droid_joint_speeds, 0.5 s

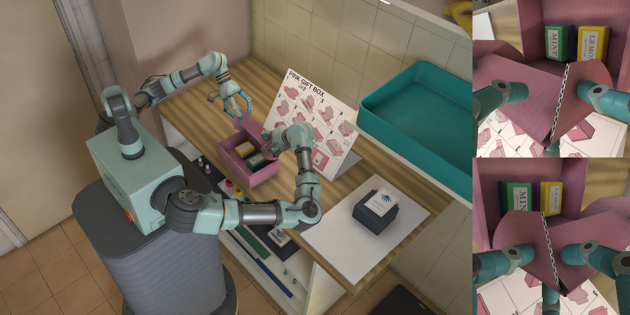R joints 67 33 -61 95 116 -82 18, 542 -29 992, 6 68 -73, 50 61 61, 28, tips 0 -26 144, 19 8 142, -16 9 141. L joints 60 39 -45 85 133 -105 4, 550 158 994, -2 -68 -73, -42 67 -61, 50, tips 0 36 146, 28 -16 146, -27 -16 146. Torso joints 387. Base. Camera -220 -846 2191, 38 53 -76, 78 -63 -5

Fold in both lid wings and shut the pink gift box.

[-0.02, 0.01, 0.01, 0.01, -0.02, 0.02, -0.02, 0.76, 0.000, -0.003, -0.001, 0.003, 0.000, 0.000, -0.003, 0.003, -0.001, -0.02, 0.01, 0.01, 0.01, 0.00, 0.02, -0.01, 0.62, 0.000, 0.007, 0.003, 0.009, -0.004, 0.004, -0.012, -0.007, 0.004, 0.000, 0.000, 0.000, 0.000]
